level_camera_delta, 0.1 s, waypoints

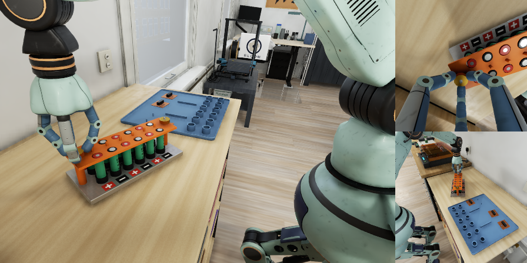R -219 257 356, 0 100 0, 99 0 -10, 24, tips 0 -20 147, 17 10 146, -17 10 147. Base. Camera 353, 3 49 87, 100 -6 0

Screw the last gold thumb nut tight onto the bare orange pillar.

R500500500500523500483t500509496i490495495m511494494 B500500500
